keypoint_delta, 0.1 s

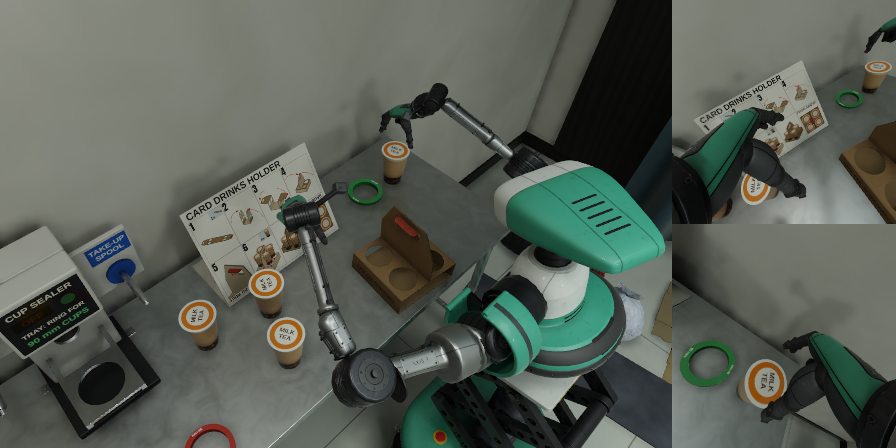R 201 1042 1259, -2 100 -1, -70 -1 72, 96, tips 15 -12 123, 24 104 125, 6 106 125, -10 40 66, -21 39 59. L -52 934 797, 28 94 19, 54 1 -84, 96, tips 14 11 123, 26 -111 122, 4 -117 124, -13 -115 118, -31 -109 99. Base. Camera 1233, 1 76 65, 100 -1 0

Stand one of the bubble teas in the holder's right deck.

R501514500t501500500i500502499m500500500r500500500l500500501 L500500500t500500499i500499500m500500500r500500500l500499500 B500500500
